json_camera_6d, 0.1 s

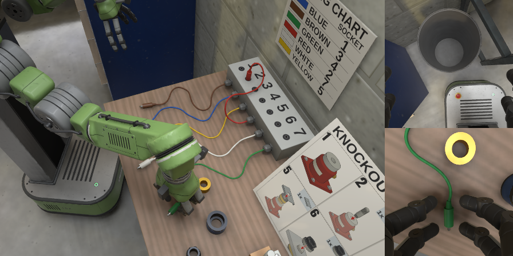R -31 169 766, 0 54 84, 76 55 -35, 24, tips 18 -20 146, 18 20 146, -18 20 147, -18 -20 146. L -244 -345 1153, 32 56 76, -14 82 -55, 126, tips 18 74 147, 18 -74 147, -18 -74 147, -18 74 147. Camera 777, 2 -56 -83
{"right": {"position": [-0.031, 0.169, 0.766], "rotation": [0.653, -0.639, 0.407, 0.758, 0.551, -0.350], "gripper": 0.024, "thumb": [0.018, -0.020, 0.146], "index": [0.018, 0.020, 0.146], "middle": [-0.018, 0.020, 0.147], "ring": [-0.018, -0.020, 0.146]}, "left": {"position": [-0.244, -0.345, 1.153], "rotation": [0.936, -0.065, -0.346, -0.145, 0.825, -0.547], "gripper": 0.126, "thumb": [0.018, 0.074, 0.147], "index": [0.018, -0.074, 0.147], "middle": [-0.018, -0.074, 0.147], "ring": [-0.018, 0.074, 0.147]}}

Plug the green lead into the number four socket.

{"right": {"position": [-0.032, 0.180, 0.785], "rotation": [0.671, -0.625, 0.398, 0.741, 0.563, -0.365], "gripper": 0.024, "thumb": [0.019, -0.020, 0.146], "index": [0.018, 0.020, 0.147], "middle": [-0.018, 0.020, 0.147], "ring": [-0.018, -0.020, 0.146]}, "left": {"position": [-0.244, -0.345, 1.153], "rotation": [0.936, -0.065, -0.347, -0.146, 0.824, -0.548], "gripper": 0.126, "thumb": [0.018, 0.074, 0.147], "index": [0.018, -0.074, 0.147], "middle": [-0.018, -0.074, 0.147], "ring": [-0.018, 0.074, 0.147]}}
